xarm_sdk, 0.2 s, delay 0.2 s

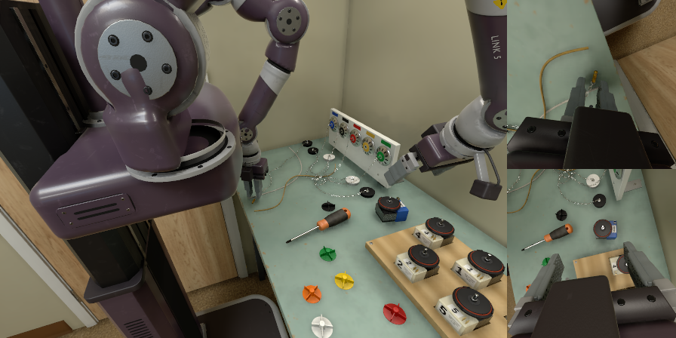R 493 -129 206, 3 55 -83, 100 -6 0, 94. L 204 159 33, 0 1 -100, -82 57 0, 21. Base. Camera 92 -475 528, 16 83 -53, 96 -25 -11
right.set_servo_cartesian([493.4, -129.4, 206.1, -179.7, -33.5, 86.2])
right.set_gripper_position(850)
left.set_servo_cartesian([203.6, 159.2, 33.0, 179.8, 0.4, -124.6])
left.set_gripper_position(189)
base.move(0.0, 0.0, 0.0)

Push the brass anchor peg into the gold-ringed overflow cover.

right.set_servo_cartesian([493.3, -130.6, 206.1, -179.7, -33.6, 86.2])
left.set_servo_cartesian([197.6, 146.1, 13.6, 179.9, 0.3, -124.8])
